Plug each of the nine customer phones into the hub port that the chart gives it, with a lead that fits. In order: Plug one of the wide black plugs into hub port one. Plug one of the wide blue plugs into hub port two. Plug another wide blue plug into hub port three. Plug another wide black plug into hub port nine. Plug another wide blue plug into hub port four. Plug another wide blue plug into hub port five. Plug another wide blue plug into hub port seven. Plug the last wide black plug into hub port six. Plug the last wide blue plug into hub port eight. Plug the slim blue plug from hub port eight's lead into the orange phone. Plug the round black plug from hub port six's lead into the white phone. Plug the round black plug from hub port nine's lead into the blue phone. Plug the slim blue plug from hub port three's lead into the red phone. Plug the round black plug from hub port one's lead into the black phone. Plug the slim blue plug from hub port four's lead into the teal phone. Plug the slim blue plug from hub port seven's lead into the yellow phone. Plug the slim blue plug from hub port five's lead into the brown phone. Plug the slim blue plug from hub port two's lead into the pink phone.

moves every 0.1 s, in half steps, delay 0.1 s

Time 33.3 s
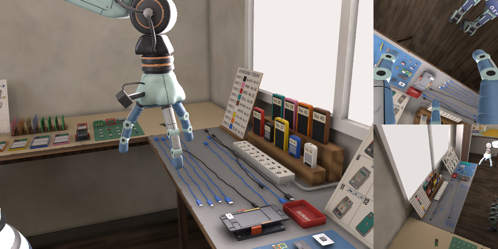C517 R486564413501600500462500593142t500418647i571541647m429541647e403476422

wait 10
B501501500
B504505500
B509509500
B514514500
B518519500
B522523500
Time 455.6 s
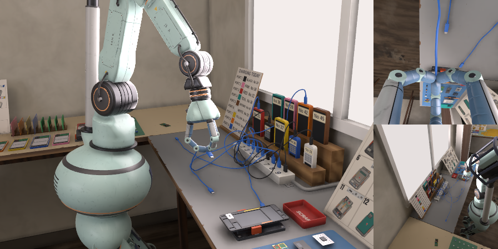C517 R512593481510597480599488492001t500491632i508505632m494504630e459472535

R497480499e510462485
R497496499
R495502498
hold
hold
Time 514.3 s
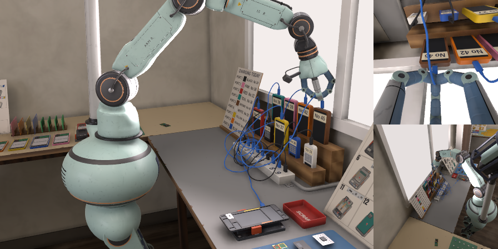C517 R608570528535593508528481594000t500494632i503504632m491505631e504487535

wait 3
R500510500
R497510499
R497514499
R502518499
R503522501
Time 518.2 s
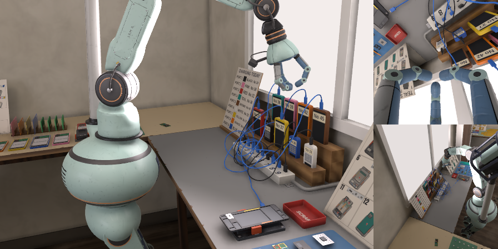C517 R579557509533594489574482565015t500484633i514507633m486508632e478470536

R464526458501536502500
R469536460499536503500
R474542460499536503500
R474546460500538500500
R474546460500538500500
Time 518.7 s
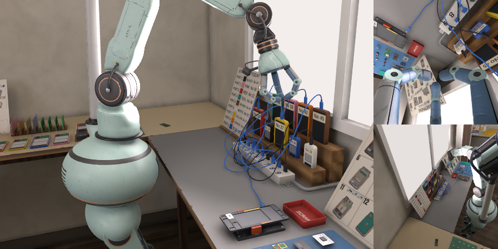C517 R569564497526594479592483536015t500484633i514507633m486508632e477470534

R474546460501536502500
R475544461499536503500
R475544461498536501500
R475546461500536500500
R475546461501536502500
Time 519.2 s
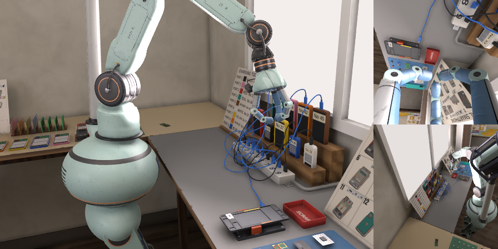C517 R561577486516595472599484502015t500484633i514507633m486508632e482472530

R475548461501536502500
R476550463500534500500
R474556469500530500500
R474560478498524501500
R480552488498514501500
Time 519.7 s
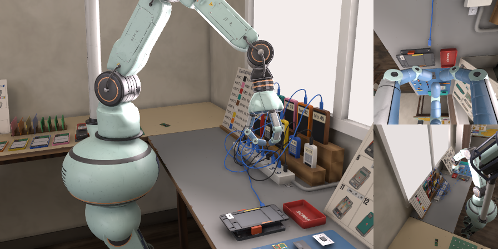C517 R554591476506595470594484470015t500484633i514507633m486508632e489477524

R486534494500508500500
R492518498
hold
hold
hold
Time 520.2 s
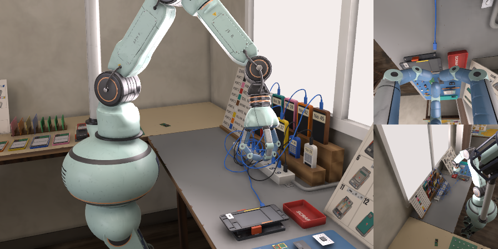C517 R551600474503595469591485462015t500484633i514507633m486508632e492480522

R497506499
R495522498e499522503
R495538498499500503500e497544506
R495550498e496558509
R499542498501500497500e495554507
R506540503e494548506
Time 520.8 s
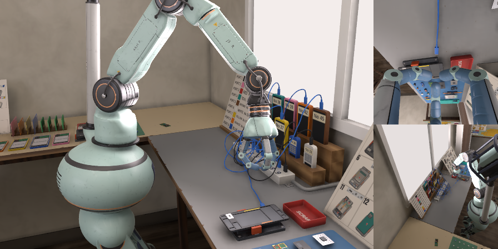C517 R549608473502595469592486462015t500484633i514507633m486508632e492488522

R511532503e492542507
R506516503e490532507
hold
hold
hold
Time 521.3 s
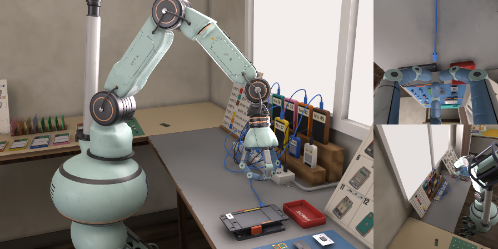C517 R550614474503595469591485462015t500484633i514507633m486508632e490498524

R502504499500500500500
hold
R497506499
R497516499
R499528498
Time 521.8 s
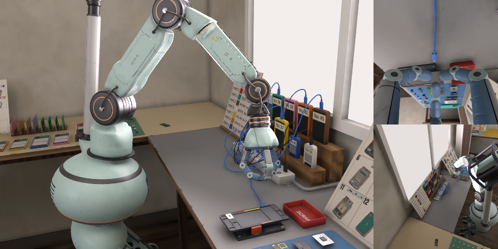C517 R551615474503595469591485462015t500484633i514507633m486508632e491498524

R499540498
R497542499
R497532499501498497500
R497518499
R497508499500500500500
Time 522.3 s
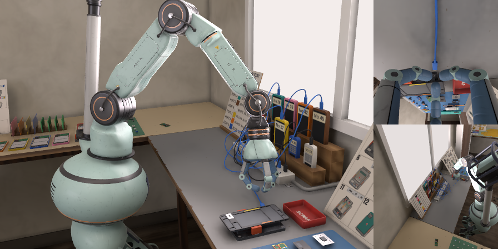C517 R550624473504595470591484463015t500484633i514507633m486508632e495502522

hold
hold
hold
R500516500500502500500
R499534498500504500500
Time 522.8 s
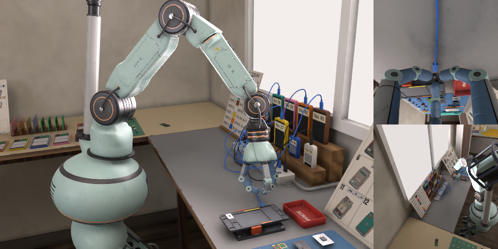C517 R550625473504595469591484462015t500484633i514507633m486508632e495502521

R501540497
R499538498
R500528500
R500518500
hold
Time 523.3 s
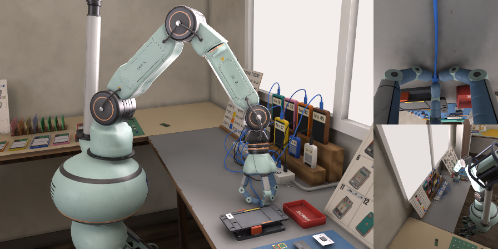C517 R550634473503595469591484461015t500485632i513507632m486508632e500507519

Rm501500501
Ri501501501
Rt500501500i499500500m501500500
Rt500502499i496498498m504498498
R500512500t500504498i494496496m507496496
R500514500
R498512501i496498498
Rt500502500m502499501
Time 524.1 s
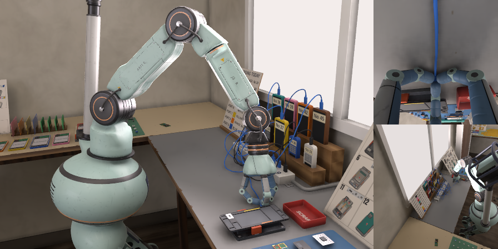C517 R550635473503595469591484461005t500488629i509506629m492505627e500508519

R500510500500502500500i497497498m500500502
R500508500
R500506500
Rt500502500i497496498m500500503
R500504500
hold
R499504498t500503499i496495497m501500502
R499502498
R499496498
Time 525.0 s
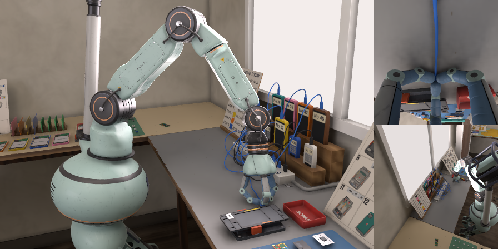C517 R550634473503595469590484461004t500489630i509506630m492504628e500507519

R500488500t500504498i495494496
R500472500t500504498i496495496m500501502
R500460500t500502500i497498499m501500501
R500458500t500502500m501499500
R500460500i496498498
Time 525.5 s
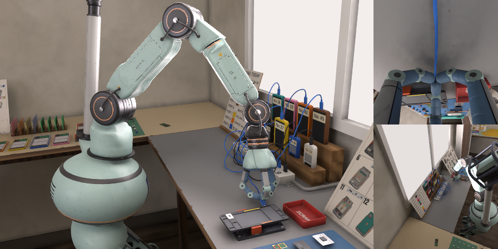C517 R550629473503595469590484461002t500490631i509504631m493504630e497504521

R500478500t500503499m501499500
R500494500t500501500i498499499m500500501
Rt500502500i497498499
Rt500502499i496498498m501499500
R498500501t500503498i495497497m502499499
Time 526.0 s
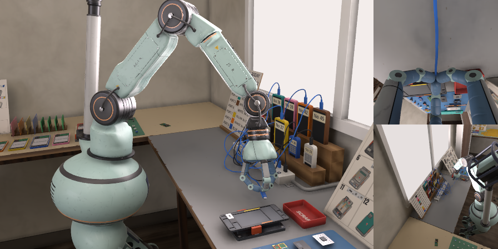C517 R550624473503595469590484460002t500490632i508505632m493504630e494502522

R487498505
R472496511502502499500m502498499
R450494520503504501500t500503498
R432492530503504501500
R427490537504504500500m502499499
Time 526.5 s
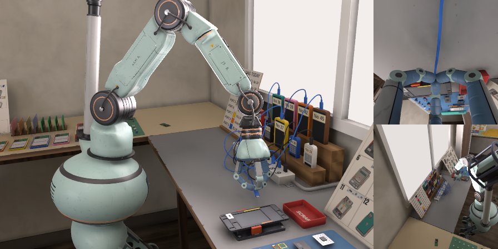C517 R543623476503595470590485459001t500491632i508505632m494503630e491498523

R427492542505504502500
R427492551505502502500
R431492558507500501500t500504497i494497496m503498498
R436490566508500502500t500505497i494496495
R441488572508498502500i493496495m504498497
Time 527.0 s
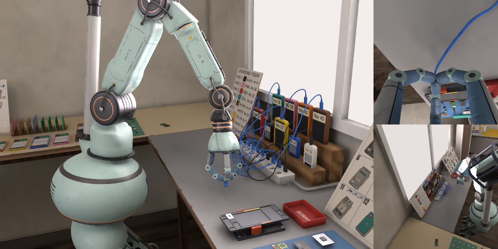C517 R523620488503597475589486457001t500491632i508505632m494503630e478489530

R455484581510496501500
R465482587510492501500t500505497
R472480592510490501500
R474478596511490503500
R478472594511486503500
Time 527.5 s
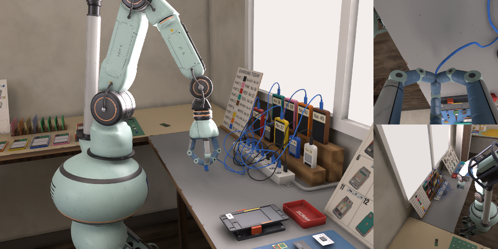C517 R511616511503598482591490461001t500491632i508505632m494503630e463482540

R480466590511484503500
R485460590511480503500
R487454589514478504500
R491450584514476504500
R496450582514474504500
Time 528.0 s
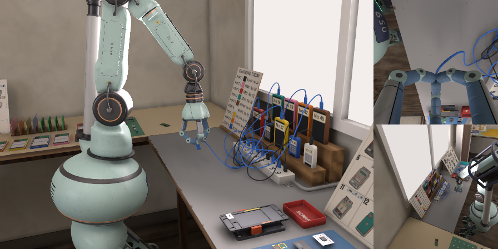C517 R505606536503600491597495475001t500491632i508505632m494503630e446478544

R508450573512470505500
R518448563510468506500
R527448554511466508500
R529448550511464508500
R531448549510464506500
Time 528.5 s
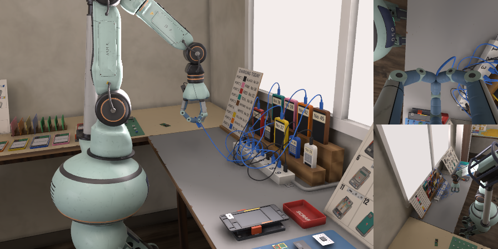C517 R507592555499600500600500503001t500491632i508505632m494503630e439478543

R531450545507466505500
R538454536507466505500
R545460528507464508500
R554466516507464508500
R557474505504466507500
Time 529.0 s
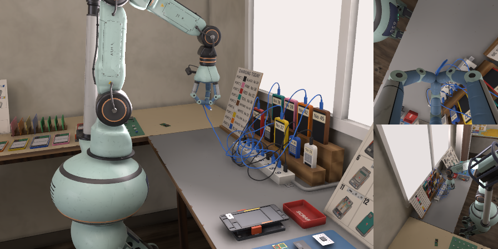C517 R517579567493600506593505537001t500491632i508505632m494503630e446478544

R560476502503466505500
R562474501503464505500
R562474501503464505500
R562476501503466505500
R562476501503466505500
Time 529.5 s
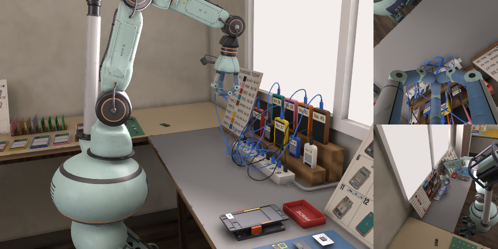C517 R533571568485599505575508566001t500491632i508505632m494504630e462482547

R562480501503466505500
R566486496502468504500
R569494493501472502500
R574502490501474497500
R576508489500476496500
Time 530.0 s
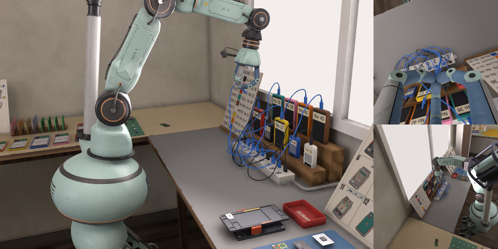C517 R551566567479598501550510586001t500491632i508505632m494504630e480490550

R575512487500478496500
R575512487500478496500
R575510487500478496500
R569510488500480496500
R554508491501484497500
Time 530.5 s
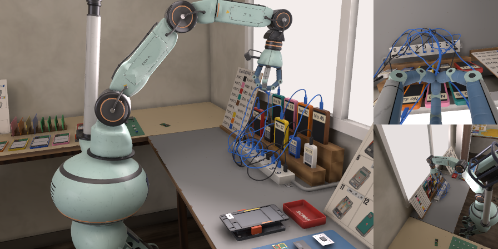C517 R572569563483598497531508595001t500491632i508505632m494504630e497503551

R536506494501490497500
R517502498m503498498
Rt500503498i495496496m502499499
R500500500
hold
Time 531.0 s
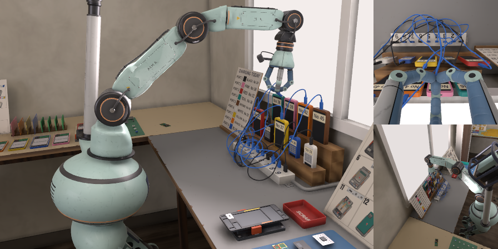C517 R580570562485599496523507597001t500491632i508505632m494504630e504510551

R502502499500498500500
R508510502
R516520505
R524530507
R530536509
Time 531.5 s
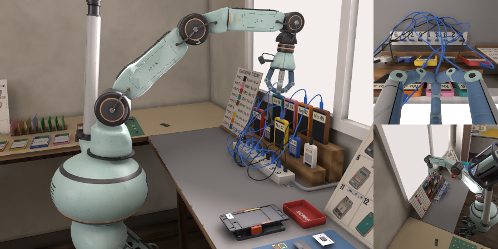C517 R582572563485599496522507597001t500491632i508505632m494504630e506512552

R530526509501500497500
R527510508503500489500
R522496506506500481500
R519488506508500473500
R517488507510500467500t500504497i494496495m503498498
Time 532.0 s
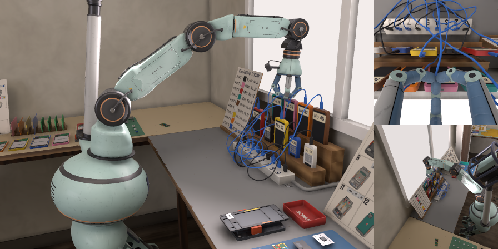C517 R590577565492600498522504597001t500491632i508505632m494504630e509516552

R516492505509500466500t500505497i493495495m504497497
R518496504511500465500
R518496504512500467500
R516496505509500470500i494495495m503498498
R514498506506500474500i494496496
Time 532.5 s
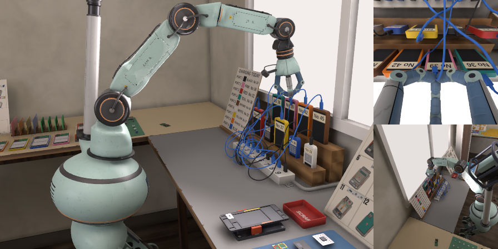C517 R595575567522597508521487597001t500491632i508505633m494503630e496502550

R508498502505500484500t500503499i497497498m501500500
R500498500502500492500t500503498i496497497
R492492498500500500500t500504498i495496497m502499499
R487482498498500505500i495496496m503498498
R493468499499500507500i494496496
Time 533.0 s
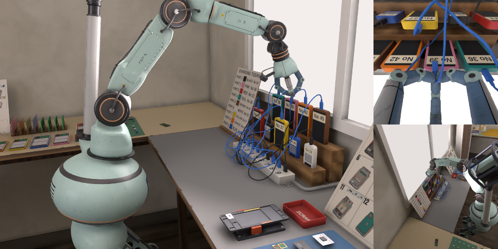C517 R596574567534593511519482596001t500491633i508506633m494503631e491497549

R503462501498500508500i496496497m502499499
R510472501497500506500i496497497
R514484504498500505500
hold
hold
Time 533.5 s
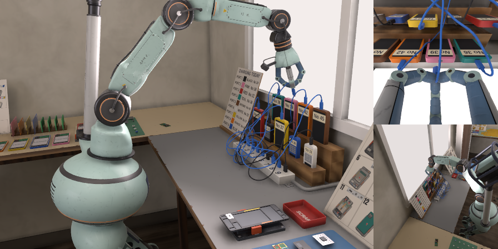C517 R597566567529595509520485597000t500492632i507505633m494503631e493499550

hold
hold
hold
hold
hold
hold
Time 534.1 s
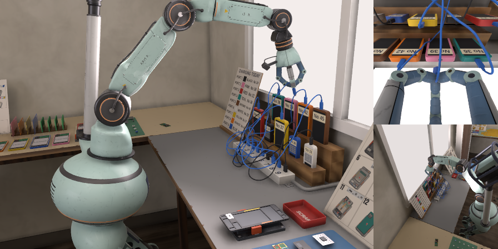C517 R597566567528595509521485597000t500492632i507505633m494503631e494500550

hold
hold
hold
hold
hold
